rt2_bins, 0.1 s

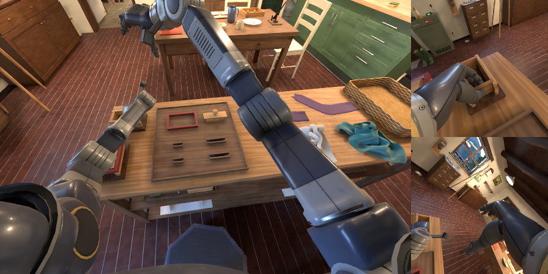R 633 281 453, 40 38 -84, 23 84 49, 96, tips 15 -12 123, 21 106 124, 4 106 125, -13 107 122, -28 104 102. L 661 447 71, 40 9 -91, 14 -99 -4, 4, tips 17 -41 123, 21 -61 124, 4 -59 122, -10 -40 66, -21 -39 59. Base. Camera 108 10 672, 59 6 -80, 11 -99 0

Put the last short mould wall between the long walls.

0 128 128 128 128 128 128 0 128 128 128 128 128 128 128 128 128 128 128 128 128 128 128 128 128 128 128 128 128 255 128 128 128 128 128 128 128 128 128 128 128 128 128 128 128 128 128 128
